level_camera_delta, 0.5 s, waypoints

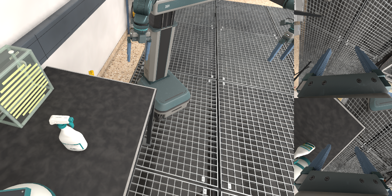R -28 530 679, -9 99 -14, 94 13 32, 80. L 696 532 714, -7 99 -11, 95 10 31, 80. Camera 1662, 3 78 63, 100 -3 0

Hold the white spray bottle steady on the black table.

R463485448476532511500 L376489468480534511500
